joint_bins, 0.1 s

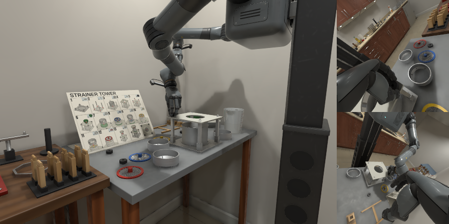R joints 67 58 -53 62 118 -102 -96, 600 -301 404, 0 0 -100, -47 88 0, 63, tips 17 7 124, 27 86 125, 6 86 125, -13 40 67. L joints 61 14 -81 73 88 -104 -142, 431 8 161, -2 0 -100, 83 -56 -2, 23, tips 17 -27 123, 25 -66 124, 6 -67 125, -13 -42 57. Torso joints 853. Base. Camera -131 775 312, 60 -79 -15, -80 -60 0

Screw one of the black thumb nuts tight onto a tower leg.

128 127 128 127 128 128 127 167 128 128 128 128 128 128 128 128 128 128 128 128 132 128 124 126 134 132 131 67 128 128 128 128 127 128 128 127 128 128 128 128 129 128 128 128
